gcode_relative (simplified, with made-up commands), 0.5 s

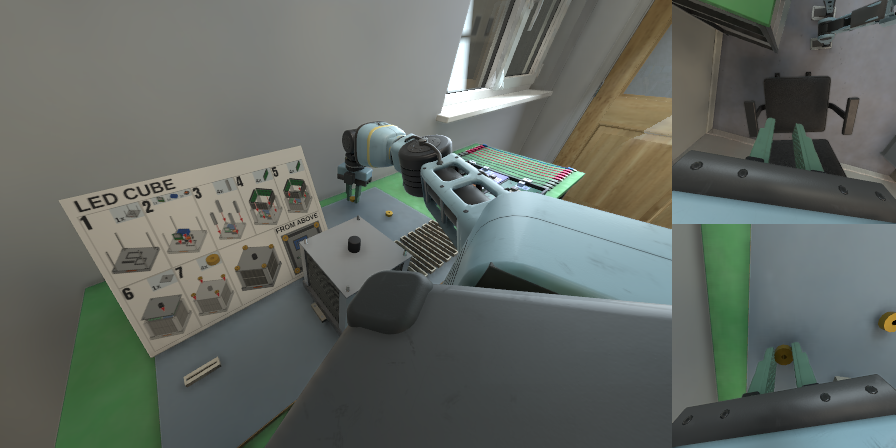R 528 -686 842, 0 1 -100, -100 -3 0, 22. L 347 381 1083, 0 0 -100, -97 25 0, 26. Base. Head -55 38. Camera 179 -71 1276, 45 -65 -62, -82 -57 0

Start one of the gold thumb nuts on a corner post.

T1 G91 G1 X-7.8 Y27.8 Z98.6 A-0.1 B-0.2 C9.5 S0.0
